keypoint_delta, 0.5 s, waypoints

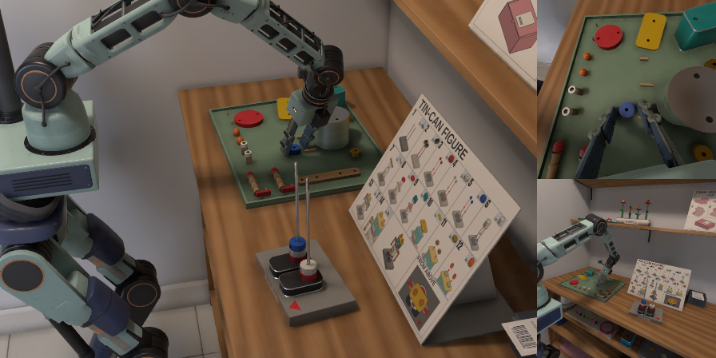R 29 976 1668, -25 89 38, 83 0 56, 44. Base. Camera 1012, -2 54 84, 100 4 0

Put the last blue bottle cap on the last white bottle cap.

R500500500537500525463500475 B500500500
